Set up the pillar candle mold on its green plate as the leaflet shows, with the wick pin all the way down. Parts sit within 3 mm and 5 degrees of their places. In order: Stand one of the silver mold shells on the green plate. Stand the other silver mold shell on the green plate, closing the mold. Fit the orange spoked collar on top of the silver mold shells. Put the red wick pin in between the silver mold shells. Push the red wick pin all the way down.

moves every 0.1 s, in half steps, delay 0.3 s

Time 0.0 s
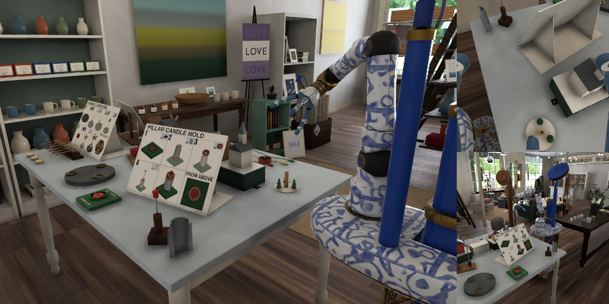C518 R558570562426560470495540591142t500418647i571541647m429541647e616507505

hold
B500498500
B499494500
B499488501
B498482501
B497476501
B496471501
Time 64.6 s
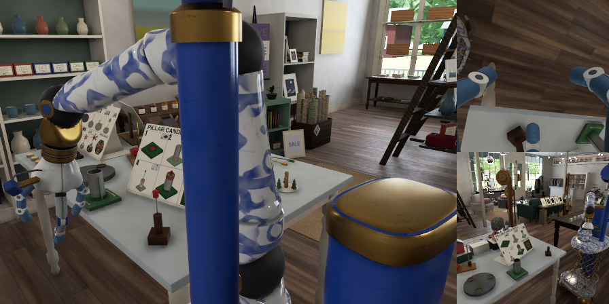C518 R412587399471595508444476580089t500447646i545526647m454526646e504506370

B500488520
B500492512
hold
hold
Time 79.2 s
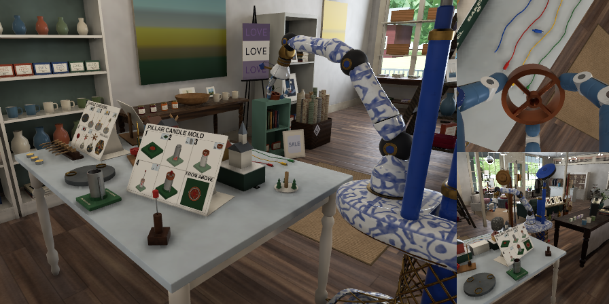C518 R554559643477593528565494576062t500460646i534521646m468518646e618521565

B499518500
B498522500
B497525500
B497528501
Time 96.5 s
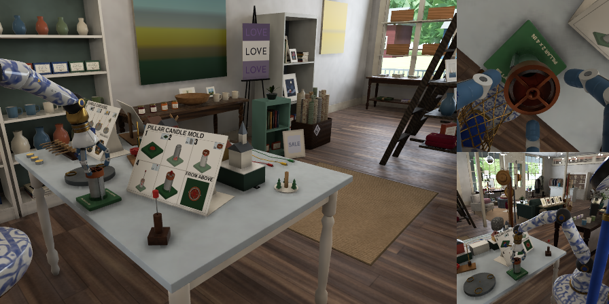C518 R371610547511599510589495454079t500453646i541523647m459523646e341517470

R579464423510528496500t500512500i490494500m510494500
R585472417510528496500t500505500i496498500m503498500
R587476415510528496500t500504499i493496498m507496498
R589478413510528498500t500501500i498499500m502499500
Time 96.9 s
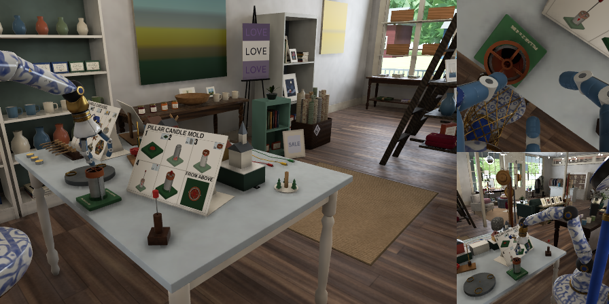C518 R380599538514598514582497442062t500462646i534520647m466520647e340512460

R589476415510530498500t500504500i496498500m504498500
R587476417508528498500t500501501i500500501m499500501
R587478415506528498500t500505499i492495498m508495498
R587478415506528498500t500501500i499499500m501499500
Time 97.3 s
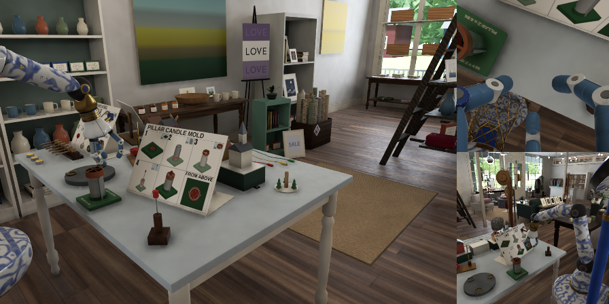C518 R399594520519596518568500427050t500467646i528516646m472516646e339509449

R589476415504528498500t500504499i494497498m506497498
R589476415502530498500t500499501i502501501m498502501
R587478419500530498500
R587478419500528498500i503502501
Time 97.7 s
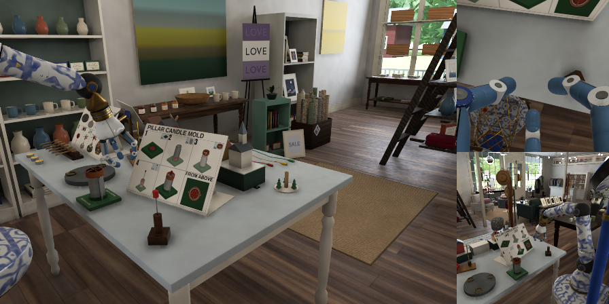C518 R418589502524595519552504415041t500470646i525514646m476514646e340508444

R585484419502528498500
R577498425502528498500
R552526451500522498500
R526552476500516498500
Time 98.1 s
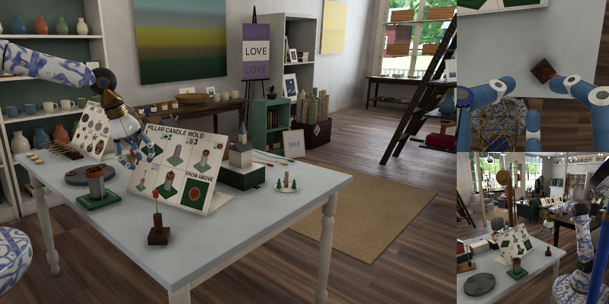C518 R437584485528595515533505406044t500469647i526515646m474515646e345509444

R506554494
R500542498
R498524500
hold
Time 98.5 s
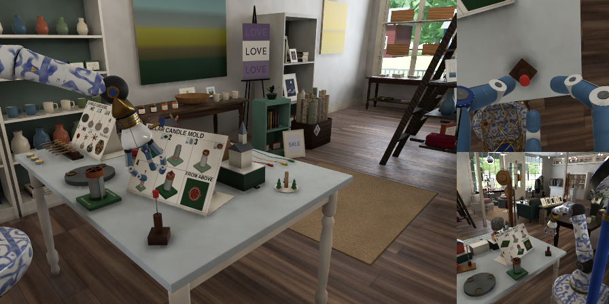C518 R446592476530595512519506402045t500469647i527515646m474516646e352512446

hold
hold
hold
R500516508500498498500t500501500i499499500m501499500
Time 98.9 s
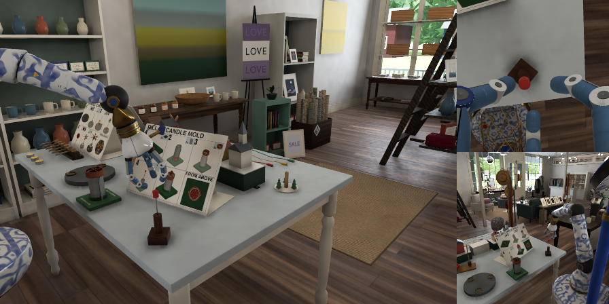C518 R446595476531594512519506402045t500469647i527515646m474516646e353512447

R498532514t500504499i496498499m504497499
R498542512500498500500t500502500i499499500m501499500
R498542506500498500500t500502499i498499499m502499499
R500538502t500506499i493496498m507496498
R500532500t500503501i498499501m502499501
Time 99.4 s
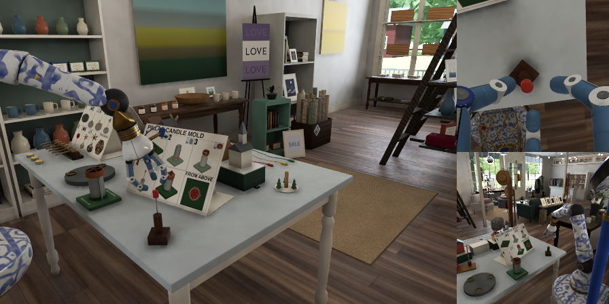C518 R446598477531594512520506402043t500470646i526515646m475515646e353512448

R500520500t500503499i496498499m504498499
Rt500499501i501501502m498501502
Ri501500501
Rt500501501i500500501m500500501
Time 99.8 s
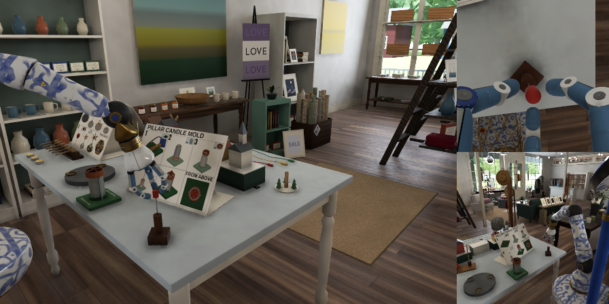C518 R446607478531594512521506402032t500476646i521512645m480512645e356514449

Rt500504500i496497500m504498500
Rt500505500m505497500
Rt500505500i495497500
Rt500505500i495498500m504497500
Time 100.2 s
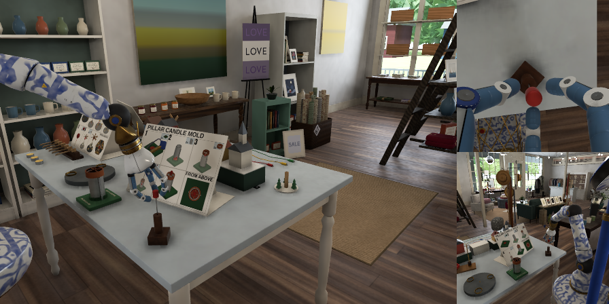C518 R446608478531594512521506402033t500476647i522512647m479513647e356514450

Rt500505500i495498500m505497500
Rt500505500i495498500
Rt500505500i495497500m505497500
Rt500501499i499499499m502499499
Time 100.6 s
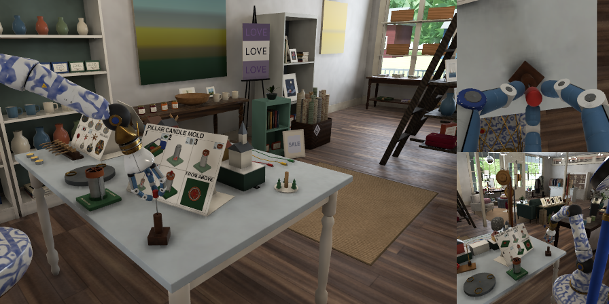C518 R446608478531594512521506402021t500482647i516509647m484509647e356514450

Rt500505497i493495496m508496496
Rt500510495i487492492m513492492
Rt500513494i483490490m517490490
Ri484491490m516491490
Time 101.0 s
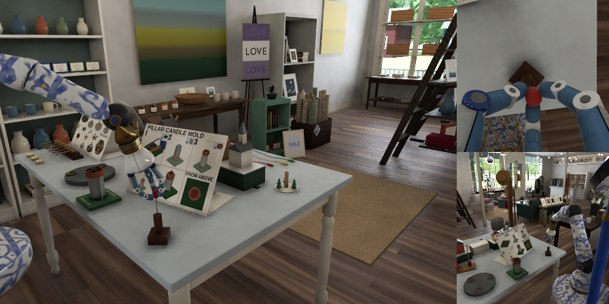C518 R446607478531594512521506402016t500484647i514508647m486508647e356514450

Rt500512494
Rm515491491
hold
hold
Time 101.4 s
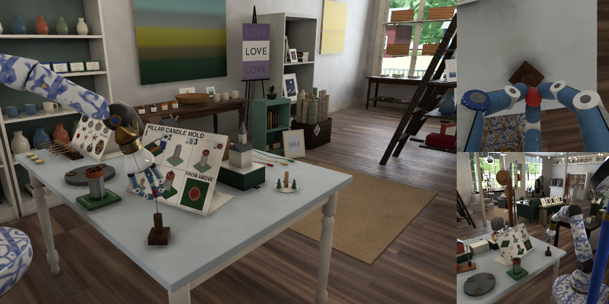C518 R446608478531594512521506402013t500486646i513507646m488507646e356514450

R500482500
R500462500
R500448500
R500440500
R502438500
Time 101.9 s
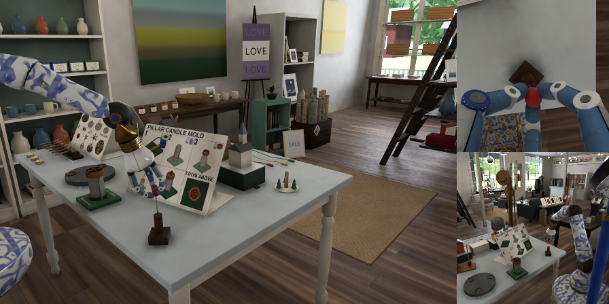C518 R446605478531594512521506402013t500486646i513507646m488507646e356514449

R500440500
R500452500
R500462500
R502478500
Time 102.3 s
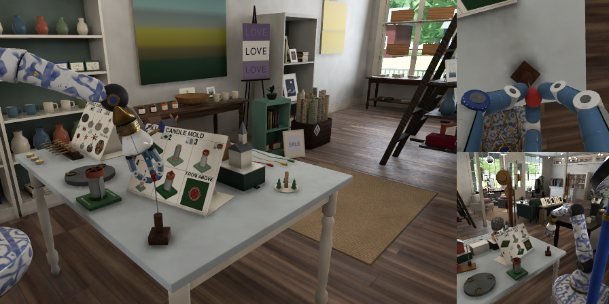C518 R446593478531594512521506402013t500486646i512507646m488507646e352512447

hold
hold
hold
R486494512500496500500i485492491m514490491
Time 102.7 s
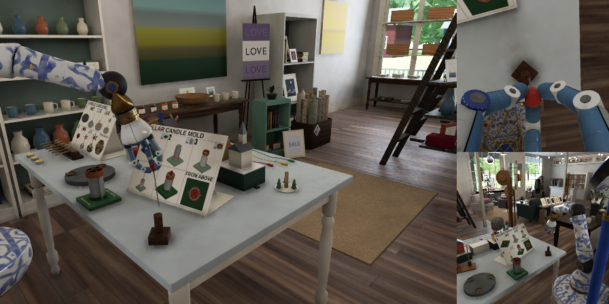C518 R446586478531594512521506402013t500486646i512507646m488507646e351511446

R470490528500492502500
R452484544500488502500
R441480555500484502500
R427474567500480502500
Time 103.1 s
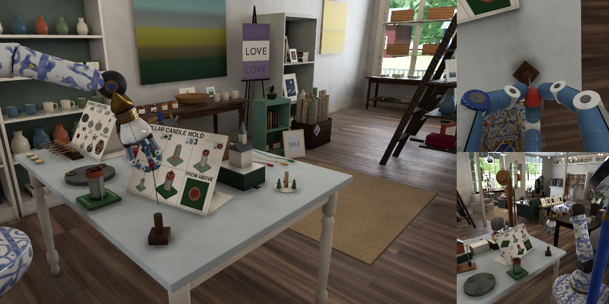C518 R444586480531594513523506403013t500486646i512507646m487507646e350511446

R419472575500476504500
R415472581500476504500
R415472581500476504500
R413470583500476504500
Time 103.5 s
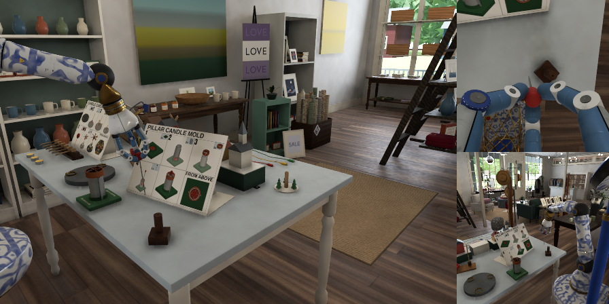C518 R431581492528595516534506406013t500486646i512507646m487507646e344509444

R413470583500476504500
R413470581500476504500
R413472581500476502500
R413472583500476502500i486491492
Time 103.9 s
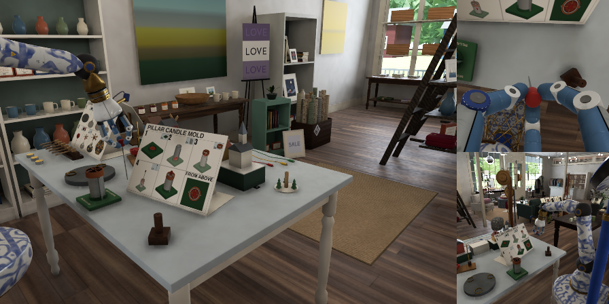C518 R412575509523595520550506414013t500486646i512507646m487507646e338508443

R415472583500476504500
R415470581500476504500
R415472581500476502500
R417482577498476502500
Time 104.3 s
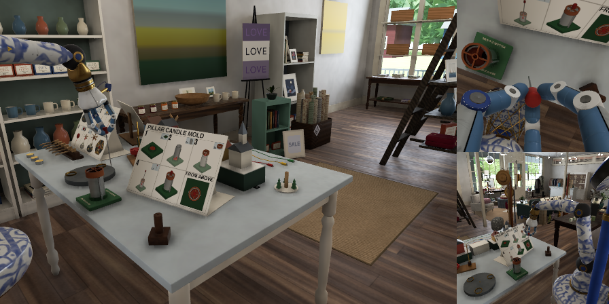C518 R393569526519596523564506423013t500485646i512507646m487507646e336508445

R427496571500476502500
R450524548500480502500
R476548522500486502500
R492552506
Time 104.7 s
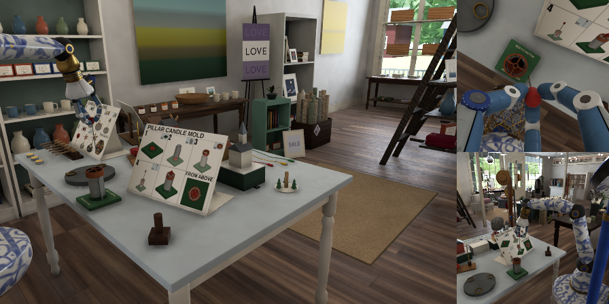C518 R376564543513596525576506435013t500485646i512507646m487507646e336509452

R500544500
R500524498
hold
hold
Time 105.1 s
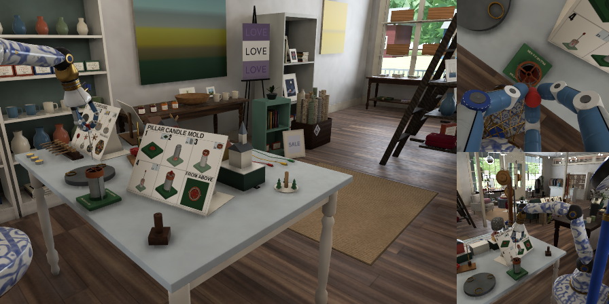C518 R370573548510596525581507442013t500485646i512507646m487507646e336510456

hold
R502512498
R504524498502500500500
R502526498
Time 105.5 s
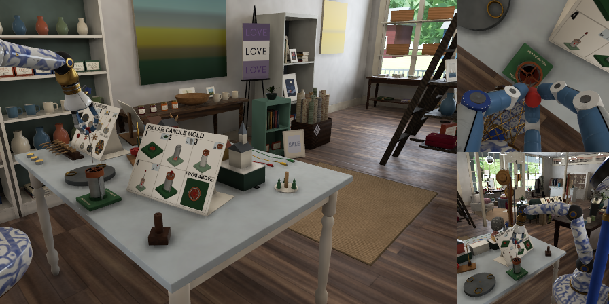C518 R370575547510596526581507442013t500485646i512507646m487507646e336510455

R500522498
R500520500
R500520500
Rt500513493i487490492
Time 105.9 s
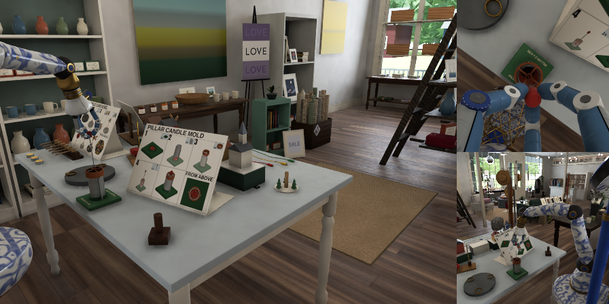C518 R371579547510596526581507442013t500485646i512507646m487507646e336510455

hold
hold
R500500500
R500504500
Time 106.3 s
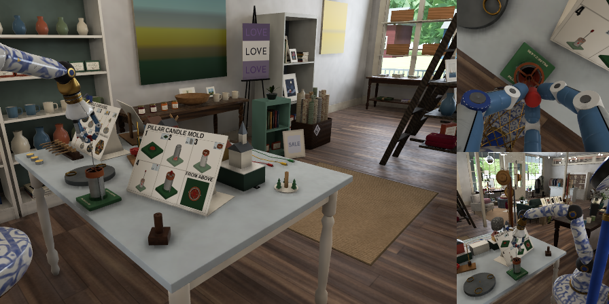C518 R371583547510596526581507442013t500485646i512507646m487507646e336510456

R500520500
R502538500
R502554502
R500562502
R500564500498500500500
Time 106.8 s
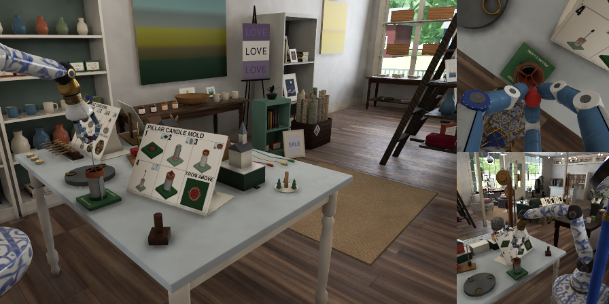C518 R371584547510596526581507442013t500485646i512507646m487507646e337510456

R500562500
R500552500
R500540500
R500530500
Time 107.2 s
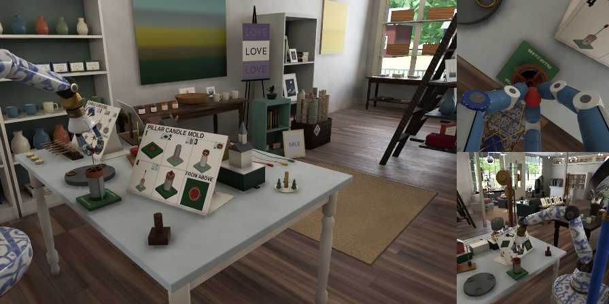C518 R371597548510596526581507442013t500485646i512507646m487507646e338512459

R500528500
R500526500
R500522500
R500514500
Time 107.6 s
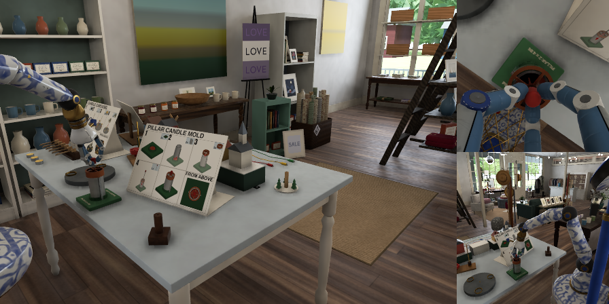C518 R371606548510596525581507442013t500485646i512507646m487507646e339513462

R500506500
hold
hold
R498502502t500507497i493495496m507495496
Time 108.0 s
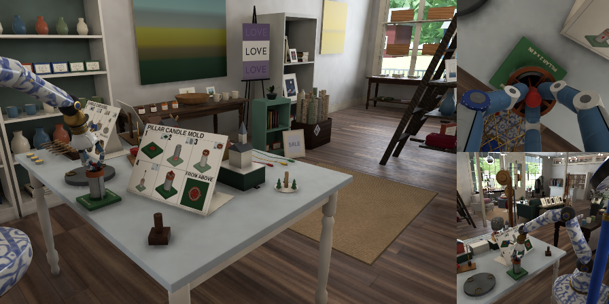C518 R371610548510596526581507442013t500486646i513507646m488507646e340514464

R500500502t500500501i499500500m501500500
Rt500499500i501500500m499500500
R500498500
R498486500t500500499
R498470500t500499499i501500499m499500499
R500452500t500492500i507504500m494504500
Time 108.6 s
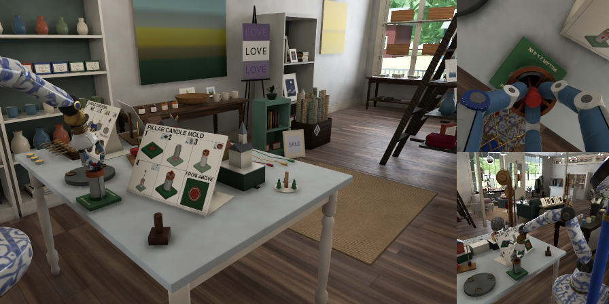C518 R371610548510596526581507442016t500484647i514508646m486508646e340514464

R500440498t500484500i514508500m487508500
R498428494t500481500i516510500m483510500
R496420490t500488500i511507500m488507500
R494424484
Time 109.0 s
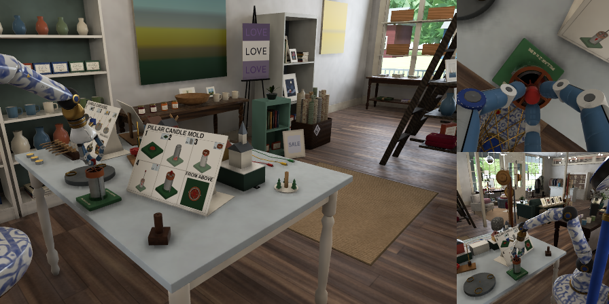C518 R371603548510596526581507442024t500480646i517509646m483510646e339513461

R494434482
R494448486
R496464490
R498482496
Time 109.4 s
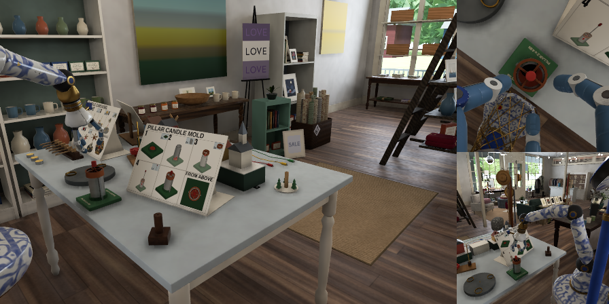C518 R370587545510596526581507442054t500465646i530517646m469518646e336510455

hold
R500500500
hold
R500502500t500502500i499499500m502499500
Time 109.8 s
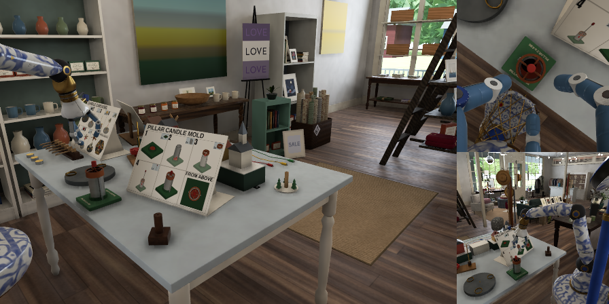C518 R369581543510596526581507442055t500465646i530518646m469518646e335509452

R502518504t500503499i496498499m504497499
R502536508t500501500i499499500m501499500
R504554512t500501500i499499500m501499500
R504564516t500505500i495497499m506497499
R506568516t500503501i497498501m503498501
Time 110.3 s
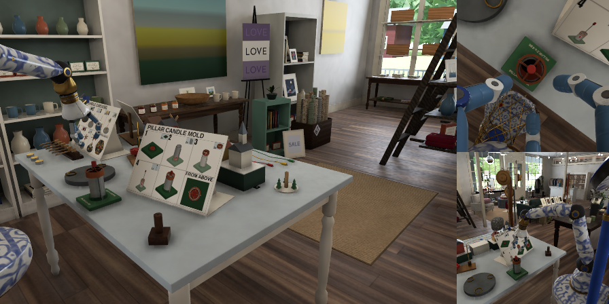C518 R370585544510596525581507442050t500467646i528516646m471516646e335510453

R506564514t500504501m503498501
R504554508t500500501i501501501m499501501
R500544504t500505498i495497498m505497498
R500538500t500503500i498499500m503499500
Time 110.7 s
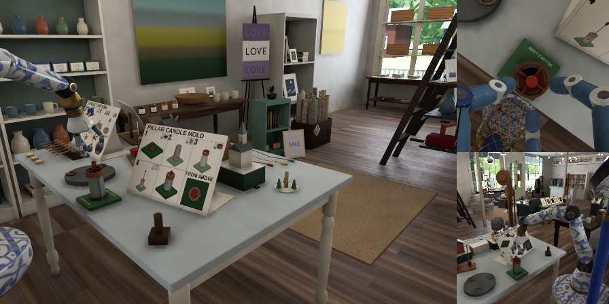C518 R370597547510596525581507442043t500470646i526515646m474515646e337511458

R500532500t500503499i497498499m504498499
R500520498t500506498i492496497m508496497
Rt500501500i500500501m501500500
Rt500504499i495497499m505497499
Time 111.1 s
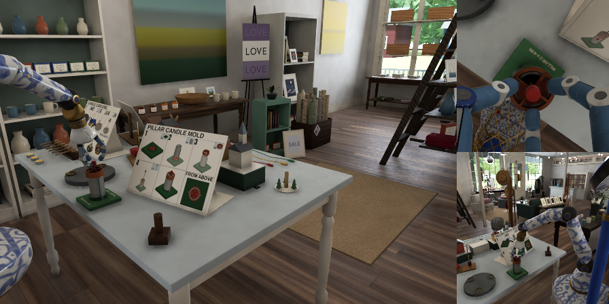C518 R371606548510596525581507442037t500473646i523513646m477513646e339513462

Rt500498502i502501502m498501502
Rt500502501i498499501m501499501
Rt500502501i498499501m501499501
Rt500504501m503498501
Rt500505500i496498500m503498500
